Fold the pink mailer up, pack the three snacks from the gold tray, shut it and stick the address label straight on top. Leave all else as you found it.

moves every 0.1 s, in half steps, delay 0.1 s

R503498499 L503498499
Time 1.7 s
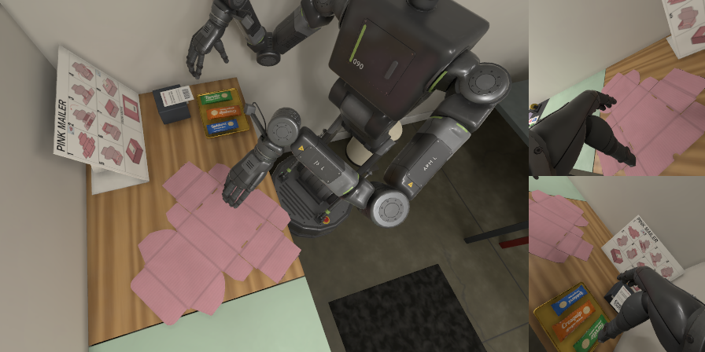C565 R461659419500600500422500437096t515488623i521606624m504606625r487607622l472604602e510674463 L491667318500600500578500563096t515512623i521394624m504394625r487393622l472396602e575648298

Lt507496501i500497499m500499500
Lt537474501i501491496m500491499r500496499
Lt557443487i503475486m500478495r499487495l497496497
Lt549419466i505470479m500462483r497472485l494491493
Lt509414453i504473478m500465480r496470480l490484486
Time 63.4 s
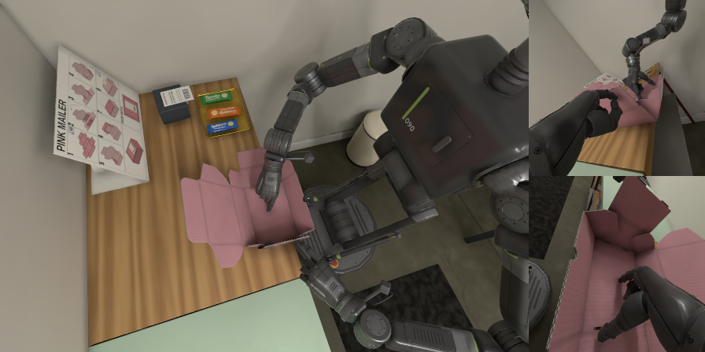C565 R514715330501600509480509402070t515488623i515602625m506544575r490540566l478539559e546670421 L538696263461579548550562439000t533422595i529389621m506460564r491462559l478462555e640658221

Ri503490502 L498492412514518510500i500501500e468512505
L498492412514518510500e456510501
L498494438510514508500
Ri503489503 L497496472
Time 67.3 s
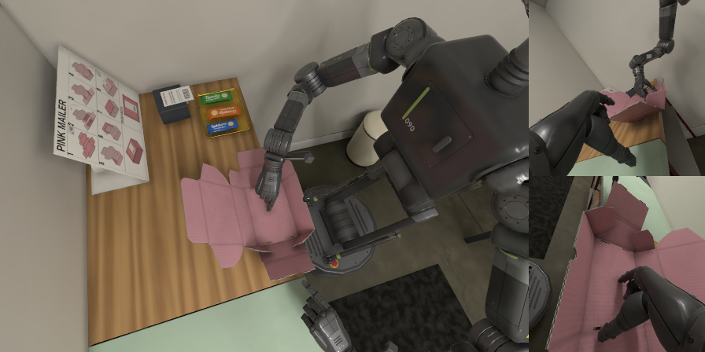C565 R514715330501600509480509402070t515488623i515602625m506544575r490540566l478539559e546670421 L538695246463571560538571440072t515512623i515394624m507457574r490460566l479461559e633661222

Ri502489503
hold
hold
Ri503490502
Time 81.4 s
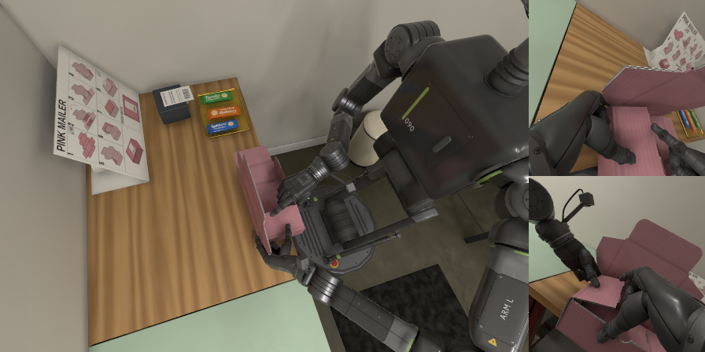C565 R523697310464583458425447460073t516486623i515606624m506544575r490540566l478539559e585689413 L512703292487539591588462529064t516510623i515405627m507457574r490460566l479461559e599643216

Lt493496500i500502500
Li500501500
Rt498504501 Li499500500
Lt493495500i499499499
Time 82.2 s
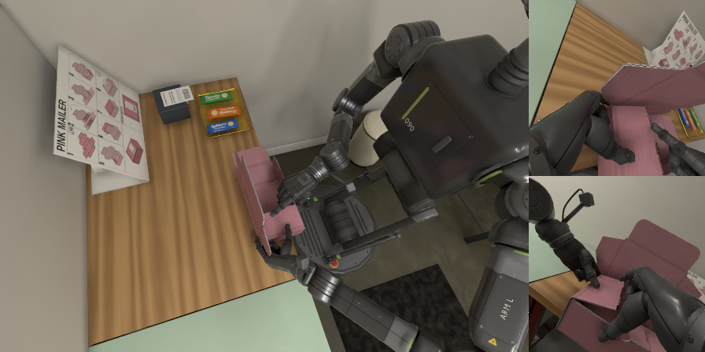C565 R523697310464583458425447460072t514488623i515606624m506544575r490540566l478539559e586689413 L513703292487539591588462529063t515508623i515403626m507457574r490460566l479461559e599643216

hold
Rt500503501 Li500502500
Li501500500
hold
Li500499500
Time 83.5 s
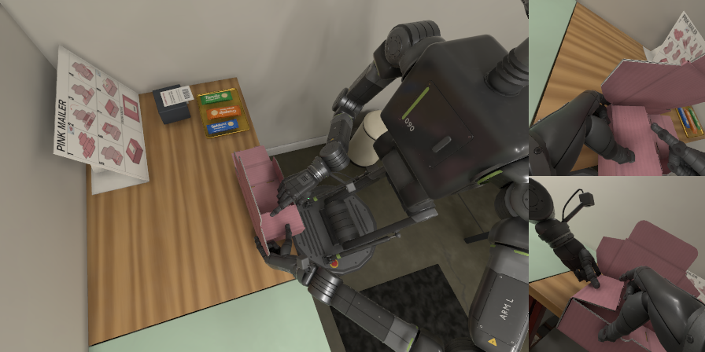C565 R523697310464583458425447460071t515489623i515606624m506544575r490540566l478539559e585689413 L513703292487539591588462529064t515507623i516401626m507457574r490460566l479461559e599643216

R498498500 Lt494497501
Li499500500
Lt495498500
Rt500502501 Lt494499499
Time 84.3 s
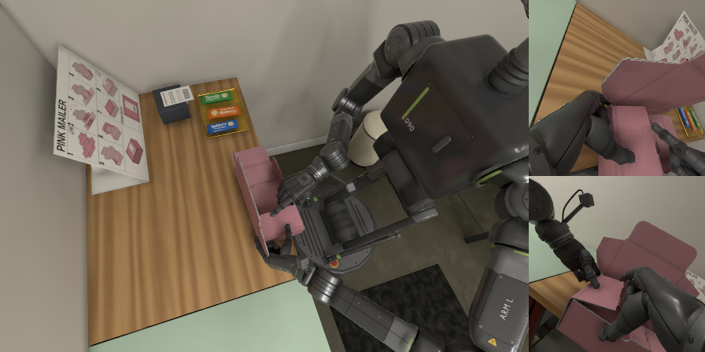C565 R523697310464583458425447460070t515490623i515606624m506544575r490540566l478539559e585689412 L512703292487539591588462529065t515508623i515400625m507457574r490460566l479461559e599643216

Rt501502500 Li500501500
Li500502501
Li500503501
Li500504501
hold
Li500505501
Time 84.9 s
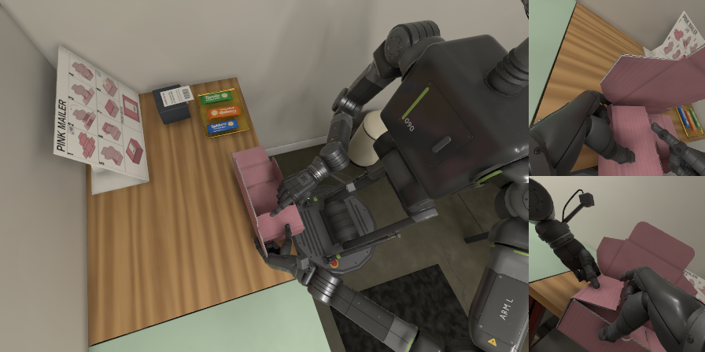C565 R523697310464583458425447460070t516490623i515606624m506544575r490540566l478539559e585689413 L512703292487539591588462529064t515508623i515401625m507457574r490460566l479461559e599643216

hold
hold
Li501505501
Li501506501
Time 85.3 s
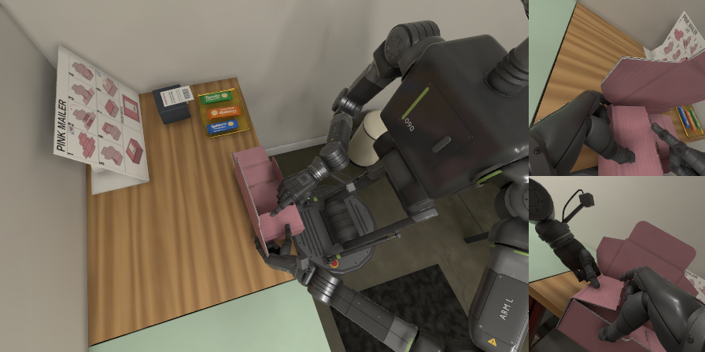C565 R523697310464583458425447460070t516490623i515606624m506544575r490540566l478539559e585689413 L512703292487539591588462529064t515508623i515402625m507457574r490460566l479461559e599643216

hold
Lt495497500i500506501
hold
hold
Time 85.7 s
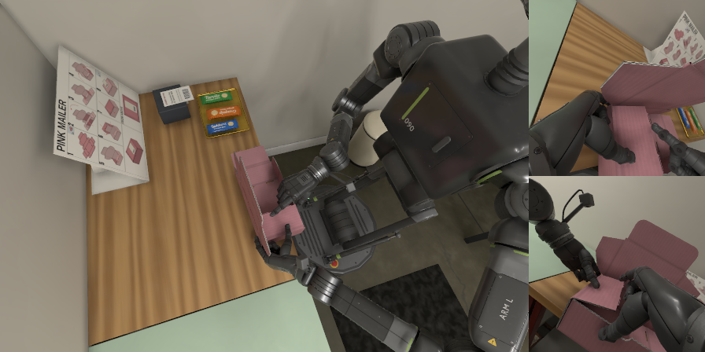C565 R523697310464583458425447460070t516490623i515606624m506544575r490540566l478539559e585689413 L512703292487539591588462529063t516508623i516404626m507457574r490460566l479461559e599643216

Li500505501
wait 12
Rt500502501
hold
hold
hold
Rt500502500
hold
hold
hold
Lt494497500
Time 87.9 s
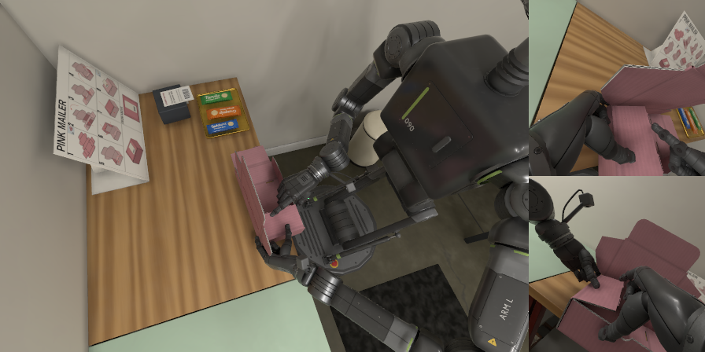C565 R523697310464583458425447460069t515490623i515606624m506544575r490540566l478539559e585689413 L512703292487539591588462529062t516508623i516404626m507457574r490460566l479461559e599643216

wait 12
Li501504501
hold
hold
hold
Li500504501
hold
hold
Lt493497500
Li499503500
hold
Rt501502500 Li500502500
hold
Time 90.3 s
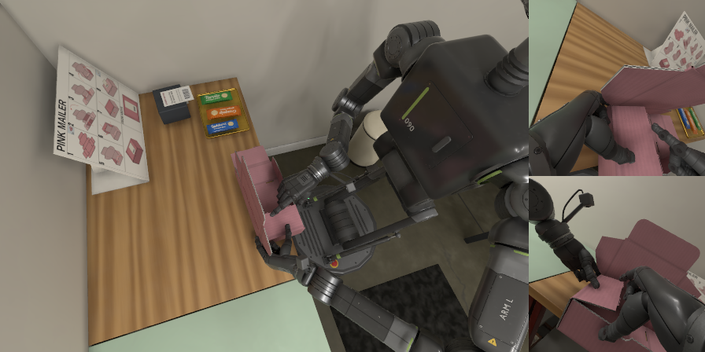C565 R523697310464583458425447460069t515491623i515606624m506544575r490540566l478539559e585689413 L512703292487539591588462529063t515508623i515404626m507457574r490460566l479461559e599643216

hold
hold
Rt500501501 Lt495497501
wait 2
Lt494498499
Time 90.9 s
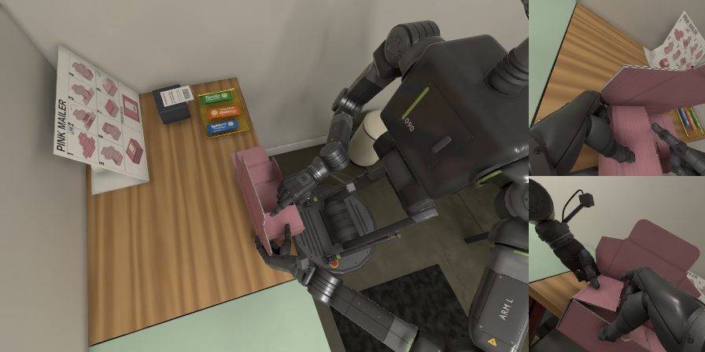C565 R523697310464583458425447460070t516490623i515606624m506544575r490540566l478539559e585689413 L512703292487539591588462529063t515508624i516404626m507457574r490460566l479461559e599643216

Lt494499499i499503501
hold
hold
Lt495497500
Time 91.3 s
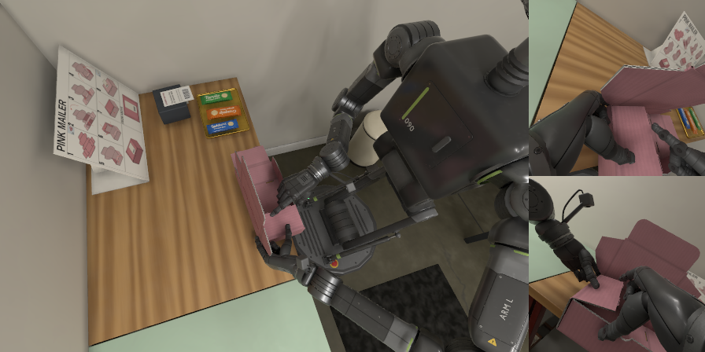C565 R523697310464583458425447460069t516491623i515606624m506544575r490540566l478539559e585689412 L512703292487539591588462529063t515508623i515404626m507457574r490460566l479461559e599643216

Rt499503500
Li500502500
hold
Rt499501500 Li501500500
Rt500501500 Lt496497500
hold
Li500501500
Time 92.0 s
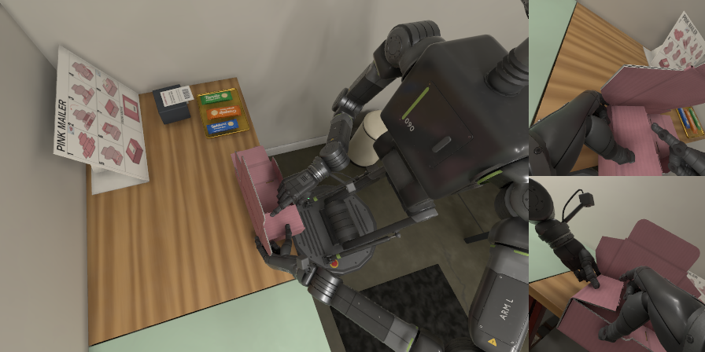C565 R523697310464583458425447460069t516491623i515606624m506544575r490540566l478539559e585689412 L513703292487539591588462529063t515508623i516403626m507457574r490460566l479461559e599643216

hold
hold
hold
hold
hold
Li499502500
hold
hold
Li500503501
hold
Li500504501
hold
hold
Rt499501500
hold
hold
Lt496498500
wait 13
Li500503500
hold
hold
hold
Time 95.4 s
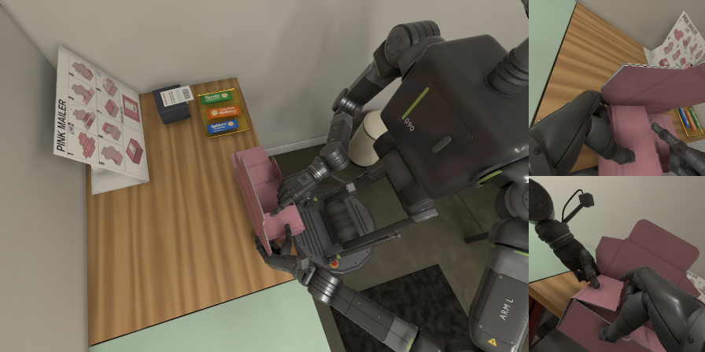C565 R523697310464583458425447460069t515491622i515606624m506544575r490540566l478539559e585689412 L513703292487539591588462529062t516508623i516404626m507457574r490460566l479461559e599643216

Li500503501
Li500504501
hold
Li500505501
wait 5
Rt500501501 Li499504501
hold
hold
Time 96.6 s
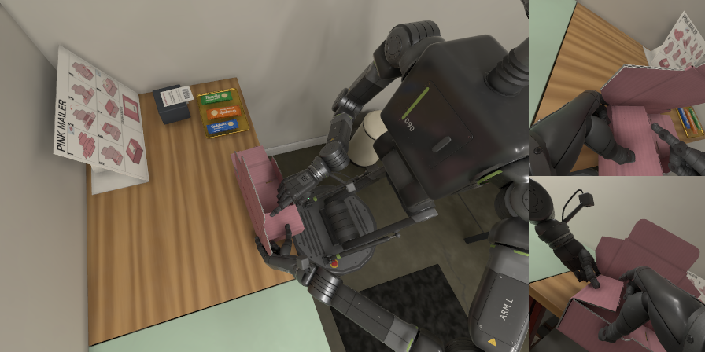C565 R523697310464583458425447460070t515490623i515606624m506544575r490540566l478539559e585689412 L512703292487539591588462529062t516508623i515404626m507457574r490460566l479461559e599643216

Rt500502500
hold
Li500503500
hold
Li500502500
Lt495498500
hold
hold
hold
Li500503501
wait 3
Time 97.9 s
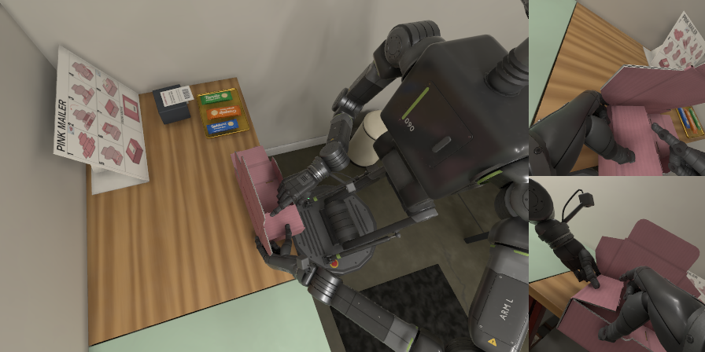C565 R523697310464583458425447460069t516491623i515606624m506544575r490540566l478539559e585689413 L512703292487539591588462529063t516508623i515404626m507457574r490460566l479461559e599643216

Lt496498500
Li500502500
hold
Li500501500
hold
hold
Lt496498500
Rt499502500
Lt497498500
Li500502501
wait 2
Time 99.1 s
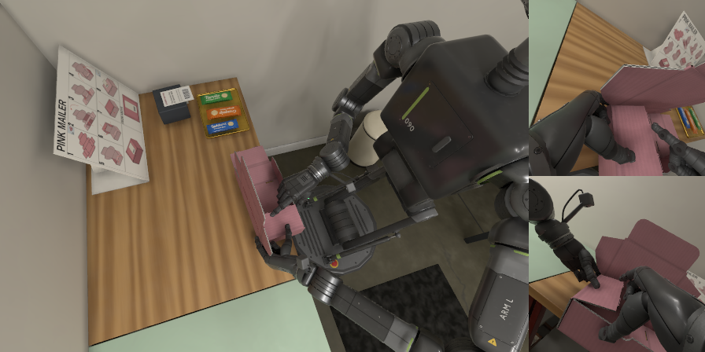C565 R523697310464583458425447460069t515491622i515606624m506544575r490540566l478539559e585689413 L513703292487539591588462529063t516507623i516403626m507457574r490460566l479461559e599643216

hold
Li500502500
Li500501500
Lt497498500i500500499
Li500501500
Li500502501
Rt500501500
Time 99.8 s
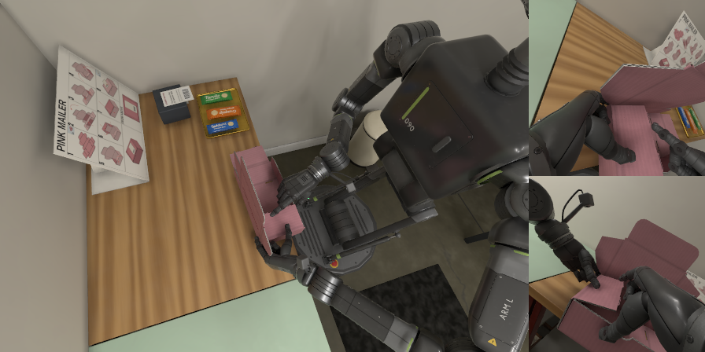C565 R523697310464583458425447460069t515491622i515606624m506544575r490540566l478539559e585689413 L513703292487539591588462529063t517507623i516402626m507457574r490460566l479461559e599643216

hold
Li500500499
Li500499499
Rt501501501 Lt497499500
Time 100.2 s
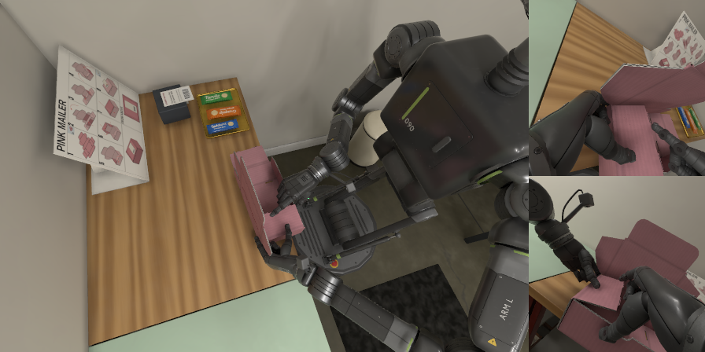C565 R523697310464583458425447460069t515491622i515606624m506544575r490540566l478539559e585689413 L513703292487539591588462529063t517507623i516402626m507457574r490460566l479461559e599643216

Li499499500
Li499501500
hold
Li500503501
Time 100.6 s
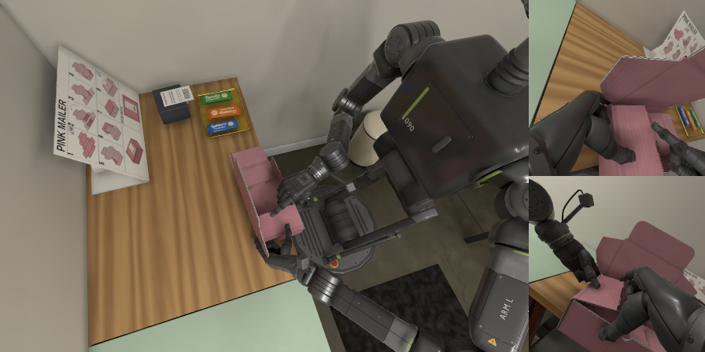C565 R523697310464583458425447460069t516491623i515606624m506544575r490540566l478539559e585689413 L513703292487539591588462529064t517507623i515400625m507457574r490460566l479461559e599643216

hold
Li499504501
Li499505501
hold
Li500505501
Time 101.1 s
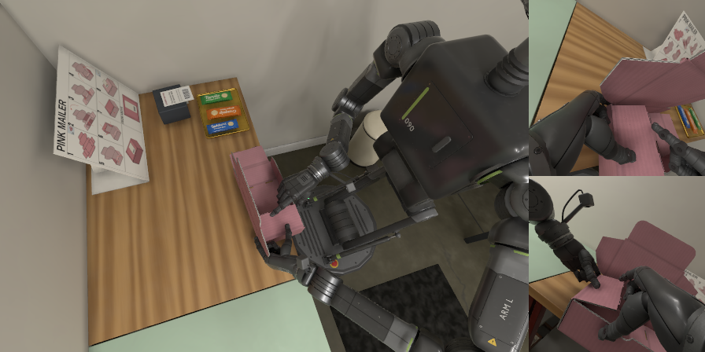C565 R523697310464583458425447460069t516491623i515606624m506544575r490540566l478539559e585689413 L513703292487539591588462529064t517508623i515401625m507457574r490460566l479461559e599643216

hold
hold
Rt500502500 Lt496498500
hold
Li500505501
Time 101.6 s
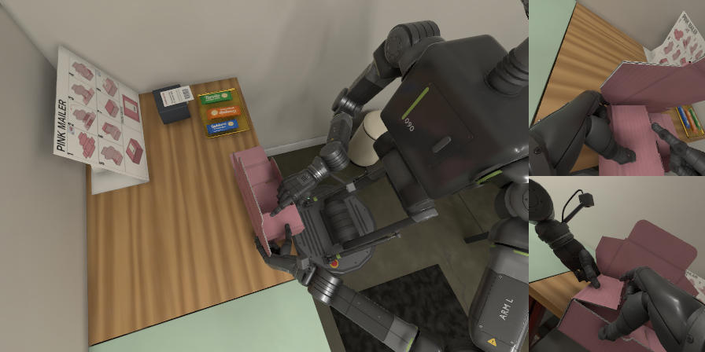C565 R523697310464583458425447460069t516491623i515606624m506544575r490540566l478539559e585689413 L513703292487539591588462529063t517508623i515402626m507457574r490460566l479461559e599643216

Rt500501500
hold
Li501504501
hold
Li501503501
hold
Li500502500
Li500501500
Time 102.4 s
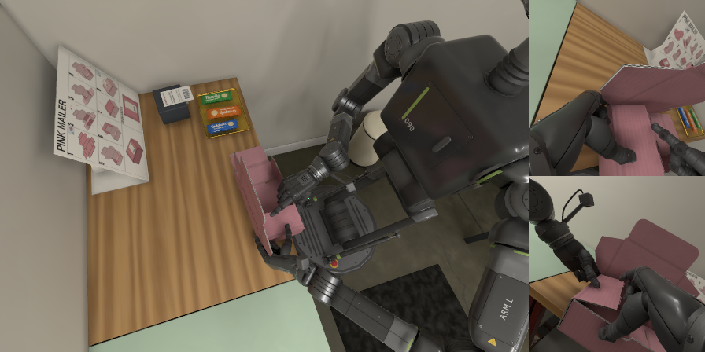C565 R523697310464583458425447460069t516491623i515606624m506544575r490540566l478539559e585689413 L513703292487539591588462529063t517508623i516403626m507457574r490460566l479461559e599643216

Lt495499500
Li499500500
Lt495498500
hold
hold
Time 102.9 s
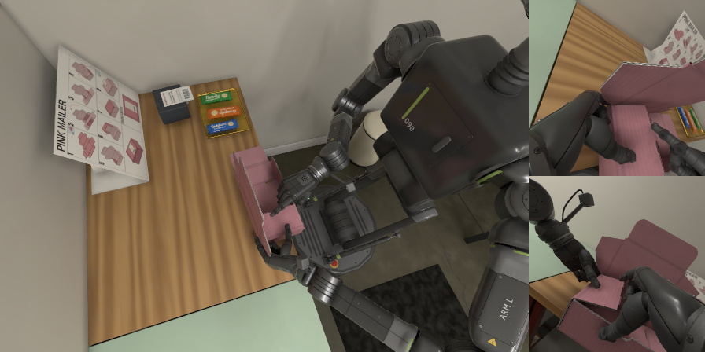C565 R523697310464583458425447460069t516491623i515606624m506544575r490540566l478539559e585689413 L513703292487539591588462529063t517507623i515402625m507457574r490460566l479461559e599643216

hold
Li500501500
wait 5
Li500502501
hold
hold
hold
Li500502500
Li500501500
Rt499501500
hold
